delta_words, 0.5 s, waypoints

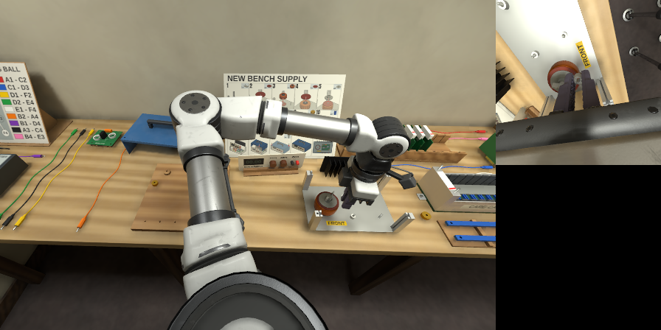R 265 499 316, 0 100 -1, -19 -1 -98, 12. Base. Head 0 48. Camera 609, 0 74 67, 100 0 0

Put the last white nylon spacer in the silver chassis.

R right 119 down 36 away 4 cw 4 tipright 1 close 12 B500500500
